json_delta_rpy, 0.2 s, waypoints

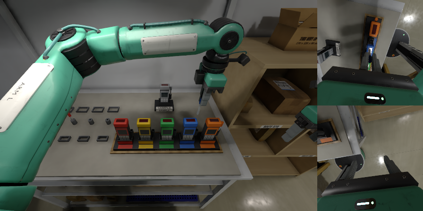R 403 -435 219, 0 -1 -100, 8 -100 1, 80. L 495 -130 276, -1 0 -100, -100 -7 1, 10. Base. Camera 137 2 572, 74 5 -67, 7 -100 0

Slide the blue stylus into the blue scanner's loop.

{"right": {"position": {"x": 0.4, "y": 0.6, "z": 0.1}}, "left": {"position": {"x": -2.0, "y": -14.6, "z": -11.6}, "rotation": {"roll": -0.4, "pitch": 0.0, "yaw": 0.0}, "grip": 0.00}, "base": {"forward": 0.0, "left": -0.1, "turn_left": 0.0}}
